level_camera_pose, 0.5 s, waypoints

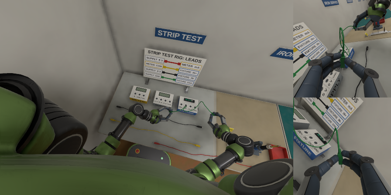R 445 766 264, 2 28 96, 68 -71 19, 6, tips 0 -16 146, 12 7 146, -12 7 146. L 153 761 286, 90 24 37, 21 49 -84, 5, tips 0 13 145, 12 -10 146, -12 -9 146. Base. Camera 936, 0 89 46, 100 0 0
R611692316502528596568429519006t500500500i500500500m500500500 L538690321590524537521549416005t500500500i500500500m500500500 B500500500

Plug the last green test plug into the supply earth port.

R595700321511501599597480490000t500526488i500481490m500480489 L542699331576499565565515425000t500476488i500521489m500520490
